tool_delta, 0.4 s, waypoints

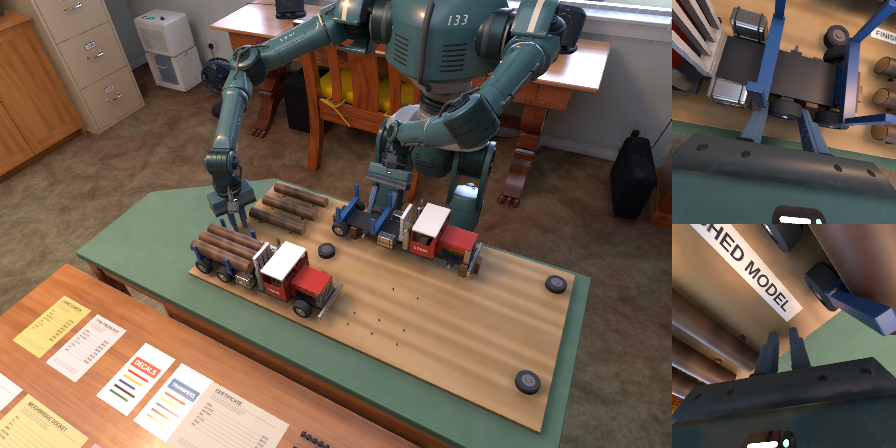R -314 821 865, 0 100 0, -86 0 -51, 16. L 67 797 865, -30 78 -54, -88 -1 48, 42. Base. Camera 845, -4 69 72, 100 6 0

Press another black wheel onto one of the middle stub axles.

R499499513500500500500 L499501500500499500515 B500500500
